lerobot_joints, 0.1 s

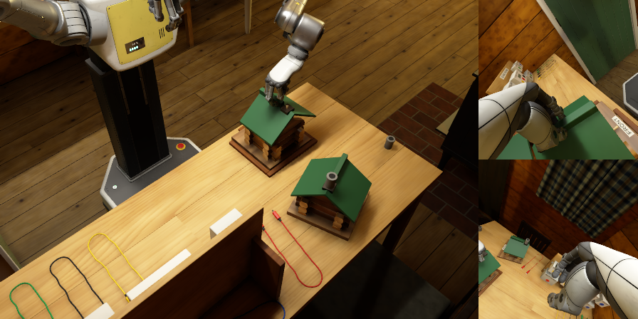R joints 133 69 -79 101 -76 93 -118, 466 -117 582, 0 0 -100, 100 1 0, 27, tips 15 29 134, 25 72 135, 7 72 135, -11 44 71. L joints 68 74 -61 121 111 -54 -36, 556 192 207, 9 -2 -100, 1 100 -2, 10, tips 16 -38 134, 27 -63 136, 7 -64 135, -11 -46 60. Torso joints 728. Base. Camera 1281 -606 1194, -48 42 -77, 66 75 0
{"right_j1.pos": 133.2, "right_j2.pos": 68.8, "right_j3.pos": -78.5, "right_j4.pos": 101.0, "right_j5.pos": -75.6, "right_j6.pos": 93.4, "right_j7.pos": -118.2, "right_grip.pos": 26, "right_thumb_x.pos": 15.0, "right_thumb_y.pos": 28.9, "right_thumb_z.pos": 133.8, "right_index_x.pos": 25.4, "right_index_y.pos": 72.3, "right_index_z.pos": 135.0, "right_middle_x.pos": 6.9, "right_middle_y.pos": 72.4, "right_middle_z.pos": 135.3, "right_ring_x.pos": -10.8, "right_ring_y.pos": 43.9, "right_ring_z.pos": 71.0, "left_j1.pos": 68.3, "left_j2.pos": 74.3, "left_j3.pos": -61.4, "left_j4.pos": 120.9, "left_j5.pos": 110.6, "left_j6.pos": -54.4, "left_j7.pos": -36.3, "left_grip.pos": 9, "left_thumb_x.pos": 16.5, "left_thumb_y.pos": -37.8, "left_thumb_z.pos": 133.7, "left_index_x.pos": 26.6, "left_index_y.pos": -63.4, "left_index_z.pos": 135.5, "left_middle_x.pos": 7.3, "left_middle_y.pos": -64.1, "left_middle_z.pos": 135.1, "left_ring_x.pos": -10.9, "left_ring_y.pos": -46.2, "left_ring_z.pos": 60.2, "t1.pos": 727.9, "forward.pos": 0.0, "left.pos": 0.0, "turn_left.pos": 0.0}

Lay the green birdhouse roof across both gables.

{"right_j1.pos": 133.2, "right_j2.pos": 68.8, "right_j3.pos": -78.5, "right_j4.pos": 101.0, "right_j5.pos": -75.6, "right_j6.pos": 93.4, "right_j7.pos": -118.2, "right_grip.pos": 26, "right_thumb_x.pos": 14.7, "right_thumb_y.pos": 29.0, "right_thumb_z.pos": 133.8, "right_index_x.pos": 25.3, "right_index_y.pos": 72.6, "right_index_z.pos": 135.0, "right_middle_x.pos": 6.9, "right_middle_y.pos": 72.3, "right_middle_z.pos": 135.4, "right_ring_x.pos": -10.8, "right_ring_y.pos": 44.2, "right_ring_z.pos": 70.3, "left_j1.pos": 67.9, "left_j2.pos": 74.6, "left_j3.pos": -61.3, "left_j4.pos": 121.5, "left_j5.pos": 110.6, "left_j6.pos": -53.9, "left_j7.pos": -36.4, "left_grip.pos": 0, "left_thumb_x.pos": 19.5, "left_thumb_y.pos": -71.1, "left_thumb_z.pos": 117.7, "left_index_x.pos": 21.7, "left_index_y.pos": -44.7, "left_index_z.pos": 127.5, "left_middle_x.pos": 5.7, "left_middle_y.pos": -48.5, "left_middle_z.pos": 127.1, "left_ring_x.pos": -10.8, "left_ring_y.pos": -45.4, "left_ring_z.pos": 60.9, "t1.pos": 727.9, "forward.pos": 0.2, "left.pos": 0.0, "turn_left.pos": 0.0}
